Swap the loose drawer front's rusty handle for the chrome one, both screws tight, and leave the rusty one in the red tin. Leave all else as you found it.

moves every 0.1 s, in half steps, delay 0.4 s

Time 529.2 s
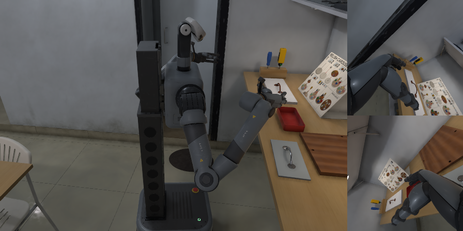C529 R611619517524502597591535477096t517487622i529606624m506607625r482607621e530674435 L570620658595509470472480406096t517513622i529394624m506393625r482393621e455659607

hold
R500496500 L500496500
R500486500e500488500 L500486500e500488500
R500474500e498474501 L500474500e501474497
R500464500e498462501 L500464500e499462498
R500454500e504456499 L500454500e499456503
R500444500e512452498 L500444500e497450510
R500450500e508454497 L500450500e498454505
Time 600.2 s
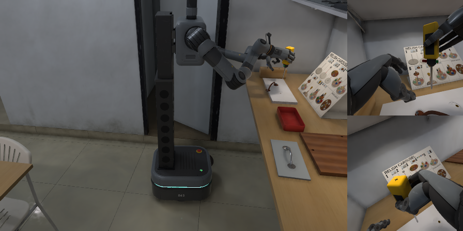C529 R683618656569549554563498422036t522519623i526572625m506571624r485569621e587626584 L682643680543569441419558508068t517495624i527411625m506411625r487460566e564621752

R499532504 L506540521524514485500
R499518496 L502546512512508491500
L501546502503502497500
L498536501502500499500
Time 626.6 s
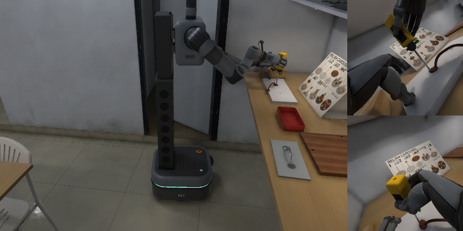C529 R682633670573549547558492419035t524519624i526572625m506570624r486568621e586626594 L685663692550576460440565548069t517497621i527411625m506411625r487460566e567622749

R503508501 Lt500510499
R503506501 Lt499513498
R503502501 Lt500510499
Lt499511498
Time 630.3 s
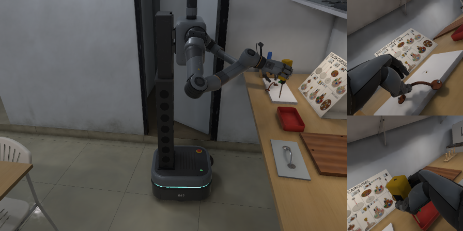C529 R647615570577550540549494413036t523519624i526571625m506570624r485569621e525618529 L668658658544585471429553547026t517474624i525432624m506432624r487460567e570621749

R464494400500504500500t503530491e436470510
R464494400500504500500e444468510
R465494402500504500500e452466509
R467494408499504498500e460462506
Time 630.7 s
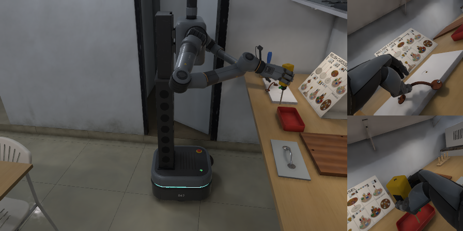C529 R639614548578550538547493412036t523519624i526571625m506570624r485569621e506610529 L668658658544585471429553547026t517474624i525432624m506432624r487460567e570621749

R471494419499504498500
R479496442
R487496464500502500500
R495498485
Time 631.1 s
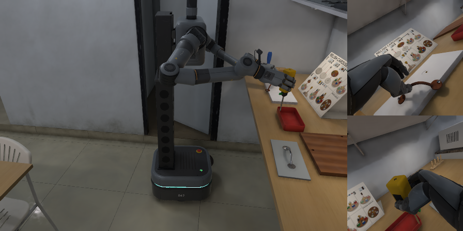C529 R631613526579550536545493411035t524519624i526572625m506570624r486568621e494603531 L668658658544585471429553547026t517474624i525432624m506432624r487460567e570621749

R499498496
hold
hold
hold
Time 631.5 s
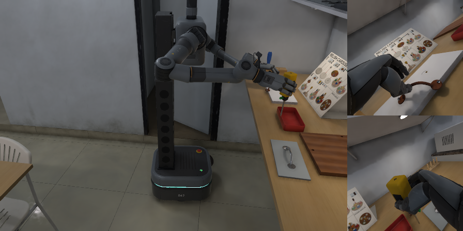C529 R627613514579550535544493411035t524519624i526572625m506570624r486568621e489596531 L668658658544585471429553547026t517474624i525432624m506432624r487460567e570621749

R498498501
R496498501
hold
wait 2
L498510501
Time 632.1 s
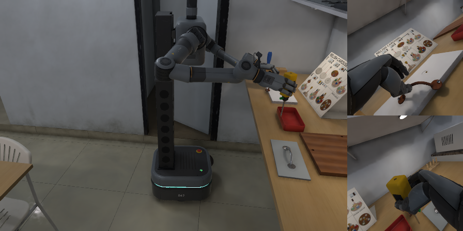C529 R627613514579550535544493410035t524519624i526572625m506570624r486568621e489596531 L668658658544585471429553547026t517474624i525432624m506432624r487460567e570621749

Rt501530492 L500522500
L504532499
L509534495
L511530494500498500500
L508522493
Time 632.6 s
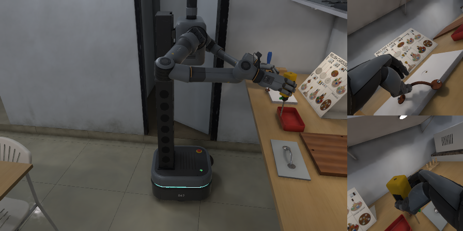C529 R627613514579550535544493410035t524519624i526572625m506570624r486568621e489596532 L668659658544585471429553547026t517474624i525432625m506432624r487460567e570621748

L503512497
hold
hold
Lt500499500i500502500m500502500
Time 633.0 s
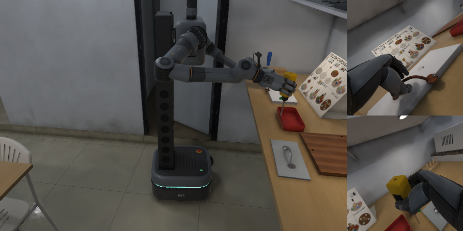C529 R627613514579550535544493410036t524519624i526571625m506570624r486568621e489596532 L670666657544585471429553546026t517474624i525432624m506432624r487460567e568627744

Lt500496500i500504500m500504500
Li500504500m500504500
Li500505500m500505500
Lt500497500i500505500m500505500
L500498500t500497500i500505500m500505500
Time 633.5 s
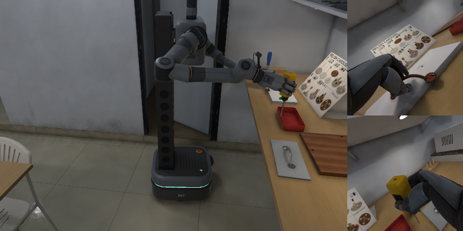C529 R627613514579550535544493410036t524519624i526571625m506570624r486568621e489596532 L670667656544585471429553546024t517473623i525432624m506432624r487460567e568628743

Lt500497500i500505500m500505500
Lt500497500i500505500m500505500
Lt500497500i500505500m500505500
Lt500497500i500505500m500505500
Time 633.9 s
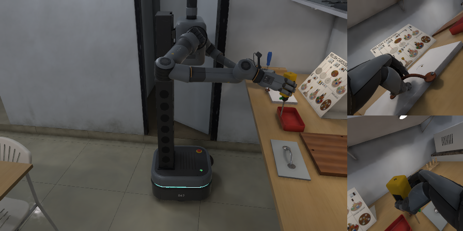C529 R627613514579550535544493410036t524519624i526571625m506570624r486568621e489596532 L670667656544585471429553546014t517469623i525438625m506438624r487460567e568628743

Lt500497500i500505500m500505500
Lt500496500
hold
Lt500496500
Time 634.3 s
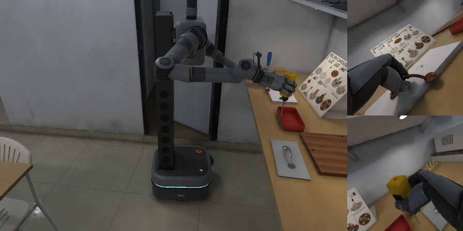C529 R627613514579550535544493410036t524519624i526571625m506570624r486568621e489596532 L671667656544585471429553546005t517465623i524444625m506444625r487460567e568628742

Lt500499500
Lt500497499i500503499m500502499r500500498
Lt500497499r500500497
L500496500r500500497
